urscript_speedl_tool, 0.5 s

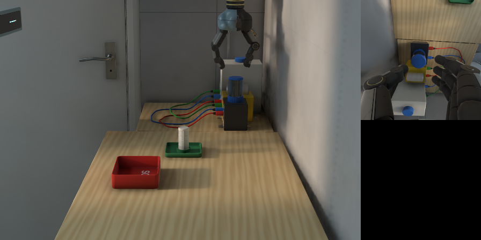R 181 353 2007, 0 100 0, -100 0 2, 63, tips 0 -44 176, 30 42 178, 0 42 178, -30 42 178. Base. Camera 585, 0 27 96, 100 0 0

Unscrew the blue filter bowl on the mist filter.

speedl(in_tool([-0.005, -0.011, 0.079, 0.00, -0.01, 0.00]), a=5)
rq_move(149)
set_thumb([0.000, 0.000, 0.000])
set_index([0.000, 0.000, 0.000])
set_middle([0.000, 0.000, 0.000])
set_ring([0.000, 0.000, 0.000])
set_base([0.000, 0.000, 0.000])
